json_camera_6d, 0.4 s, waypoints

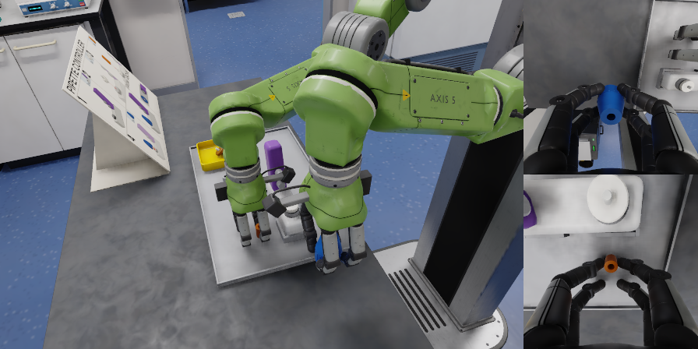R -20 110 717, 7 76 65, 27 61 -75, 16, tips 18 -15 147, 18 17 146, -18 16 146, -18 -16 146. L 98 111 531, 8 76 64, -28 -61 75, 17, tips 19 16 146, 18 -17 145, -18 -15 146, -18 15 146. Base. Camera 570, -7 -76 -65
{"right": {"position": [-0.020, 0.110, 0.717], "rotation": [0.960, -0.229, 0.164, 0.272, 0.608, -0.746], "gripper": 0.016, "thumb": [0.018, -0.015, 0.147], "index": [0.018, 0.017, 0.146], "middle": [-0.018, 0.016, 0.146], "ring": [-0.018, -0.016, 0.146]}, "left": {"position": [0.098, 0.111, 0.531], "rotation": [-0.958, 0.234, -0.164, -0.275, -0.605, 0.747], "gripper": 0.017, "thumb": [0.019, 0.016, 0.146], "index": [0.018, -0.017, 0.145], "middle": [-0.018, -0.015, 0.146], "ring": [-0.018, 0.015, 0.146]}, "base": [0.000, 0.000, 0.000]}

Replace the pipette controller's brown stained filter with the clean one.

{"right": {"position": [-0.022, 0.103, 0.711], "rotation": [0.960, -0.228, 0.164, 0.272, 0.608, -0.746], "gripper": 0.000, "thumb": [0.018, -0.009, 0.145], "index": [0.018, 0.008, 0.144], "middle": [-0.018, 0.009, 0.144], "ring": [-0.018, -0.008, 0.144]}, "left": {"position": [0.098, 0.111, 0.531], "rotation": [-0.958, 0.234, -0.164, -0.275, -0.605, 0.747], "gripper": 0.002, "thumb": [0.018, 0.008, 0.143], "index": [0.020, -0.005, 0.141], "middle": [-0.016, -0.006, 0.143], "ring": [-0.016, 0.005, 0.142]}, "base": [0.000, 0.000, 0.000]}
